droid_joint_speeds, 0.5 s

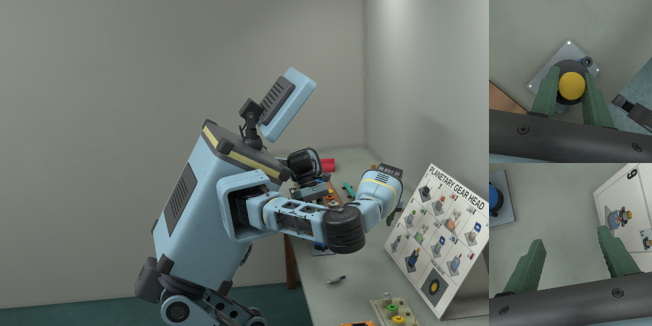R joints 128 67 -86 115 -68 73 -32, 470 -235 934, 6 48 -87, 98 -18 -3, 59. L joints 104 7 -70 127 67 -95 -139, 334 -86 903, 15 -41 -90, -94 -34 0, 25. Torso joints 328. Base. Camera -234 -1737 1645, 18 94 -29, 97 -22 -8

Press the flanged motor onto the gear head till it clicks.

[0.00, 0.00, 0.00, 0.00, 0.00, 0.00, 0.00, 0.46, -0.03, 0.02, -0.04, 0.00, -0.05, 0.03, -0.02, 0.99, 0.000, 0.000, 0.000, 0.000]
